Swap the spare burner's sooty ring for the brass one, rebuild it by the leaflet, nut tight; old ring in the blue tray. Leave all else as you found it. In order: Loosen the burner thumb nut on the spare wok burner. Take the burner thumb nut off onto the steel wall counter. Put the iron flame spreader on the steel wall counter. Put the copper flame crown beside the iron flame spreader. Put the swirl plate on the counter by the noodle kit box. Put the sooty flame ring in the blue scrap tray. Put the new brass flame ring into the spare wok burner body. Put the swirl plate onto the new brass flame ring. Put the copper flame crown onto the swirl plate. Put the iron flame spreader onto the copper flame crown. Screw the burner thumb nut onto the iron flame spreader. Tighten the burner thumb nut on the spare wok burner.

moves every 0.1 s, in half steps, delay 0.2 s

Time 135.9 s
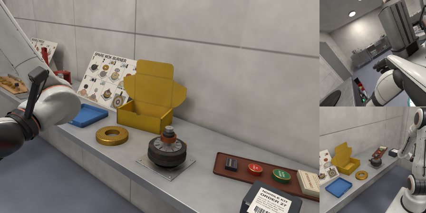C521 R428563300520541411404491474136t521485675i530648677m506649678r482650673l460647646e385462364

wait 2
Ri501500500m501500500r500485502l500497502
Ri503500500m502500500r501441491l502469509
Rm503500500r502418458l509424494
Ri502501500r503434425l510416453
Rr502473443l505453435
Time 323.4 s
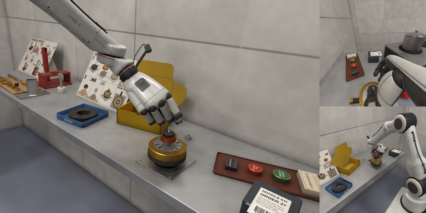C521 R514578428548583528550500413029t523532654i524601656m509562605r486558593l469556582e393469387

Rt500492511i500512513m499501516
Rt501476520i502529520m498514544
Rt499462518i508538515m498554564l501499500
Rt498464508i508530505m501581550
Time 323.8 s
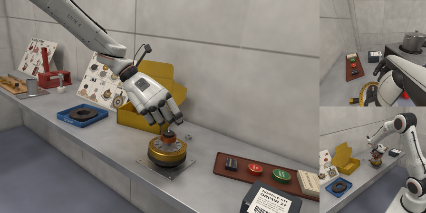C521 R514578428548583528550500413049t524520668i524618672m508564628r486557594l469556584e393469387

Ri507514500m502558522l501499501
Ri503504499m502531502
Ri502501500m501512499
hold
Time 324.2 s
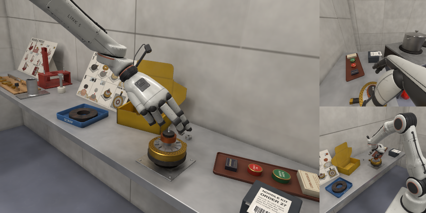C521 R514578428549583528550500413136t522485676i533648677m509639679r486557594l470555585e393469387

hold
R501492503495490501500t500502500i500495501m500497500
R507488511490478506500t500507501i500489501m500491500
R522486537483466509500t499512501i500487500m500488500
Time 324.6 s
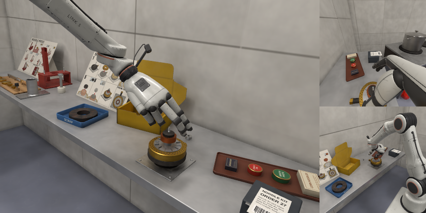C521 R514578428548583528551500414136t522485675i534648677m509648678r486557594l470555585e393469387

R538488562478454510500t499515501i500489500m500488500
R545492576475448511500t500512500i500488500m500488500
R545494576474446512500t500511500i500487500m500488500
R541494571475448511500t500512500i500488500m500488500
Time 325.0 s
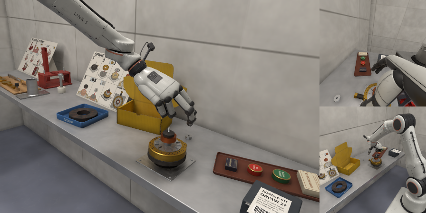C521 R520577438534590527574493433111t521501677i534632678m509634678r486557594l470555585e396470388

R539494567478450510500t500512500i500488500m500488500
R536500561479452508500t500510500i500488500m500488500
R534504555479452508500t500509500i500488500m500488500
R531510553479454508500t500510500i500488500m500488500
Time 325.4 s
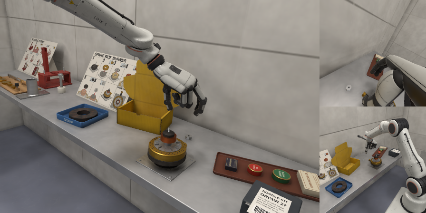C521 R528577453515597518594492467080t521515677i534615678m509617678r486557594l470555585e405478394

R529518550479452508500t500510500i500495500m500489500
R523528547480454509500t500510500i500495500m500495500
R523552544487470506500t500500499i500498500
R521580543496486502500t501510498i499492499m500494498r500501497l500501498
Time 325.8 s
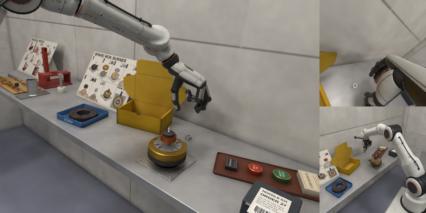C521 R534581464502600503600498504054t521527677i534603678m509602678r486557594l470555585e415489399

R514600532t500503500i500499500m500498500r500500499l500501500
R507598516t500509499i500496499m500496499r500500499l500500499
R502570504t499498501i501503500m500502501r500500501l500500501
R498542499
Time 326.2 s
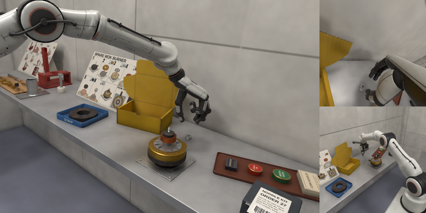C521 R538599472499600498599502515042t522534676i533598678m509599677r486557593l470556584e423505406

R498520499i500503501
R497514498
R498508499
hold
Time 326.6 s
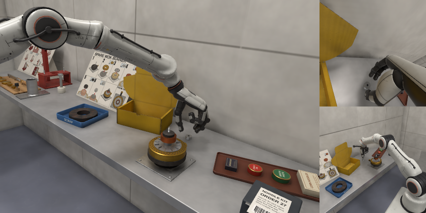C521 R538607472499600500599501514046t521533677i534600678m509600678r486557594l470556585e425509407

hold
hold
R498508499501496498500
R500518500501490498500
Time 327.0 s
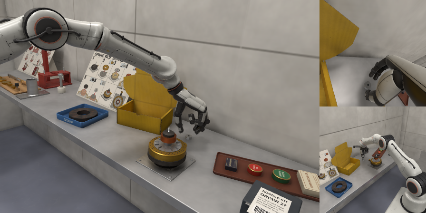C521 R538608472500600500599500514046t521533677i534600678m509600678r486557594l470556585e425510407

R498524499500492500500
R498524499
R498522499
R498520499
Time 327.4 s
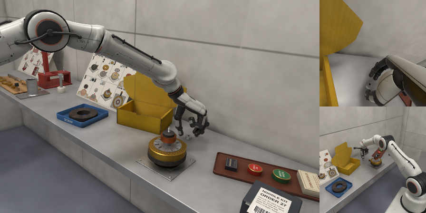C521 R539613472500600500598500519046t521533677i534600678m509600678r486557594l470556585e426511407

hold
hold
R498500499
hold
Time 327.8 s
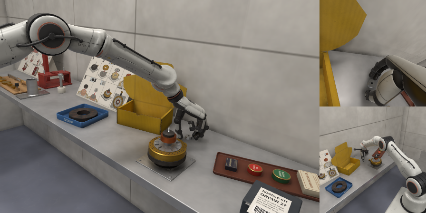C521 R539616472500600500598500519046t521533677i534600678m509600678r486557594l470556585e427513407

Rt501503500i500496500m500497500
Rt500506500i500494500m500495500
Ri500494500m500495500
Rt500505500i500494500m500495500
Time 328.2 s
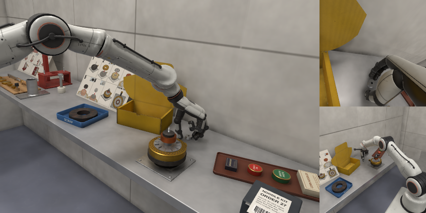C521 R539616472500600500598500519043t521534677i534598678m509598678r486557594l470556585e427513407

Rt500504500i500494500m500495500
Rt500505500i500494500m500495500
Rt500505500i500494500m500495500
Rt500505500i500494500m500495500
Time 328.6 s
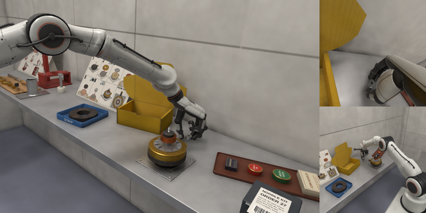C521 R539616472500600500598500519030t521539677i534589678m509591678r486557594l470556585e427513407

Rt500506500i500494500m500495500
Rt500501500i500499500m500499500
Rt501509497i499496498m500497498r500500499l501500499
Rt501516495i498493497m500494497r500500496l501500496
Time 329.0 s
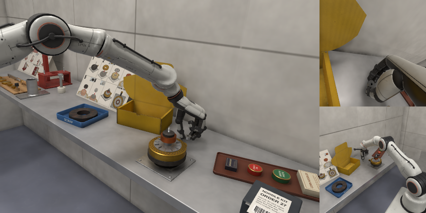C521 R539616472500600500598500519022t521542678i534584679m509587678r486557594l470556585e427513407

R498498499500498500500t502521494i498490497m499492497
R498480499500488500500m499492497r500500496l501501496
R498460499501478498500i498490497r500500496l501501496
R499438497501468498500t502518495i498489496m500491496r500500496
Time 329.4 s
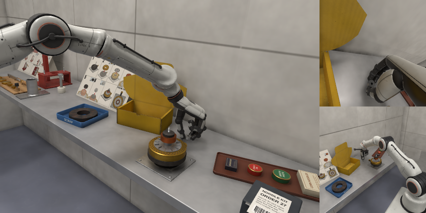C521 R538616472499600500598501521019t521544676i534584679m509586678r486557590l470556581e427513407

R498432496500462500500r500501496l500501497
R499426497500458500500r500501496l500501497
R499426497500456500500
R499424495502456501500m500492497r499501497l500501497
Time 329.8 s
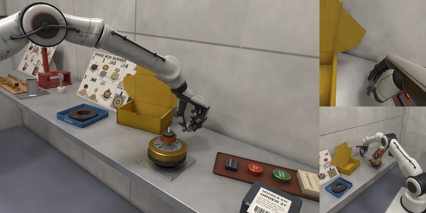C521 R538602472500600499588500548019t521544677i534583678m509586677r486558584l470558576e426506402

R495426492502454501500
R492426486502448501500r499502498l500501498
R487428478501444503500
R481434465501440503500
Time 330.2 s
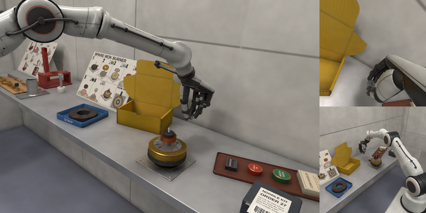C521 R538587471501600499565500576019t521544677i534583678m509586678r486559581l469559573e428504397

R473440456502436504500r500502499
R467452443502434504500
R461464433500436504500
R454478421500436504500
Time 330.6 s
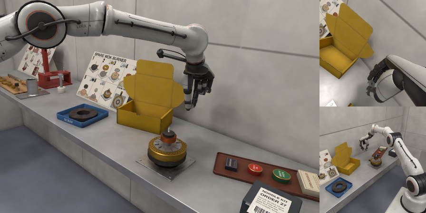C521 R534576463502600500529500596019t521544677i534583678m509586678r486560580l469559572e431506393

R447488413499434506500
R443494408497434505500
R441498407497434505500
R443504412496438507500
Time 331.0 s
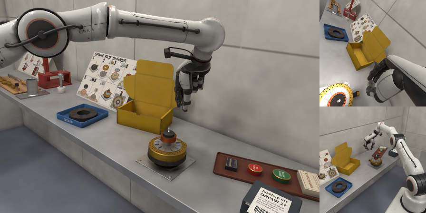C521 R524572444503600501475500597019t521544677i534583678m509586678r486561580l469559572e436510384

R450514424496444507500
R464526448496464507500
R476534474
R485522491
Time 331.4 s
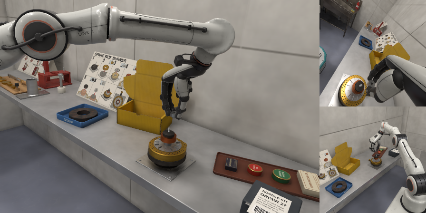C521 R515574429502600502440500580019t521544677i534583678m509586678r486561580l469559572e437511381

R491508495
hold
hold
hold
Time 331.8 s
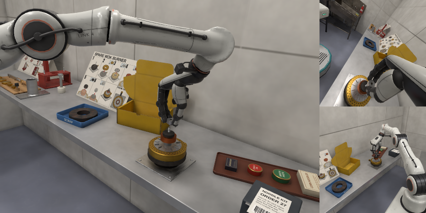C521 R514578428500600500439500579019t521544677i534583678m509586678r486561580l469559572e437511381

hold
R495506501
R492514502
R492516502
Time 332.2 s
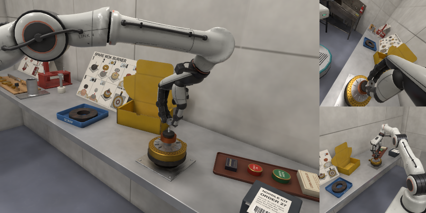C521 R514578428500600500439500579019t521544677i534583678m509586678r486561580l469559572e437511381

R496514500
R497514501
R498514499
R497508498
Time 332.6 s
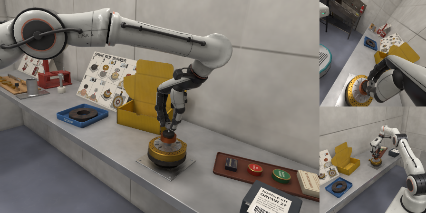C521 R513582428500600500439500579019t521544677i534583678m509586678r486561580l469559572e437510381

R497504498
hold
R497498501
hold
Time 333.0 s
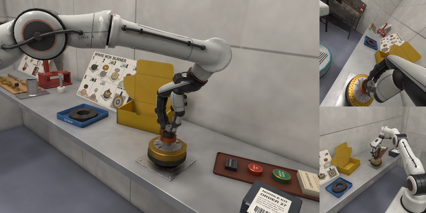C521 R513584428500600500439500579019t521544677i534583678m509586678r486561580l469559572e437510381

hold
R499498497500522500500t502522493i498489496m499491496
R502498497500546500500
R502498497501562498500t502522493
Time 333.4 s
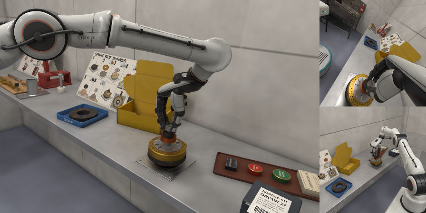C521 R513584428499600500445500583019t521544677i534583678m509586677r486561580l469559572e436508380

R500498496502568497500i498488496m500490496
R500498496500572496500
R500496496500580496500
R499496495500586496500
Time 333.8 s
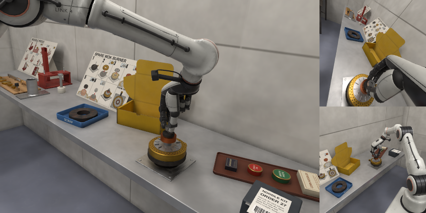C521 R513584428498600500491500600019t521545676i534583678m509586677r486561580l469559572e425490376

R497496493500582496500
R497496493500572496500
R499496495500566496500
R499496495499558495500
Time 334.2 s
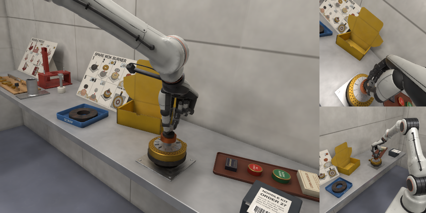C521 R513584428498600500543501590019t521545676i535584678m509587678r486561580l469559572e414478374

R497496493498544496500
R497496493499534497500
R499496495498532499500
R499496495497532498500
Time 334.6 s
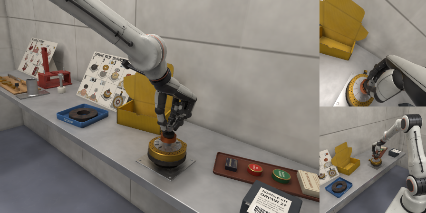C521 R513584428499600501575500566019t521546676i535584678m509587678r486561580l469559572e405472375

R498496496497532498500
R498496496498532499500
R498496496498532499500
R498496496498530499500
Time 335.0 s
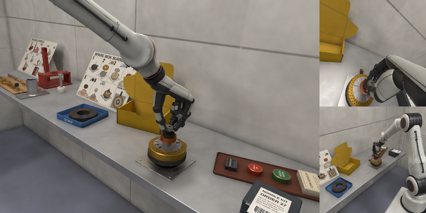C521 R513584428499600501589500546019t521546676i535584678m509587678r486561580l469559572e401470377

R498496496498530499500t503520494i497486495
R496496495500530500500
R495496497499530502500
R497496498497530501500
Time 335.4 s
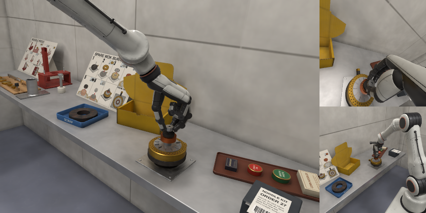C521 R513584428500600501597500524019t521545676i535584678m509587678r486561580l469559572e399469379

R497498498497538501500
R497498498497550501500
R497498498497558501500
R496498500498562499500
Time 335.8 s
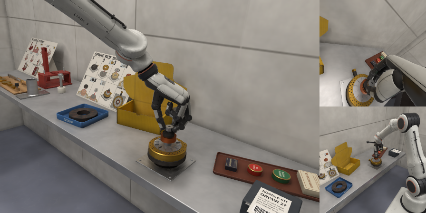C521 R513584428500600501600500498019t521546676i535584678m509587678r486561580l469559572e398469382

R496498500499574502500
R497498501499586502500
R496498502499590502500
R496498502499588502500
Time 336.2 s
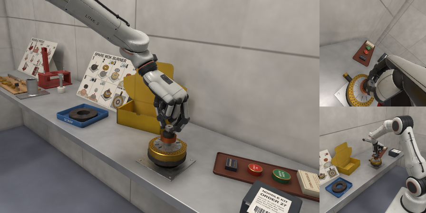C521 R513584428500600501586501448019t522545676i535584678m509587678r486561580l469559572e401473389

R496498502498584503500
R498498503498578503500
R498498503499572502500
R496498502501568503500
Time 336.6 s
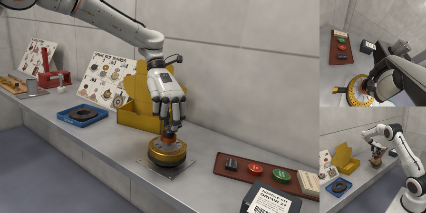C521 R514584428501600500536500407019t522545676i535584678m509587678r486561580l469559572e412487400

R496498502501562503500
R498500503501548503500
R495500504502524501500
hold
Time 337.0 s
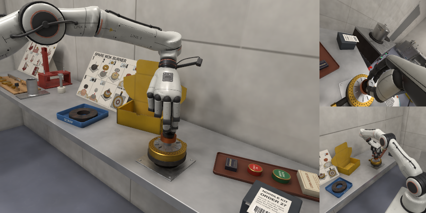C521 R514584428501600499489499401019t521546676i535584678m509587678r486561580l469559572e424506406

hold
R495498504502494501500t502516495i497488496m500491496
R495498504502486501500t501506499i499496499m500496499
R495498504502468501500t500499500i500501500m500501500
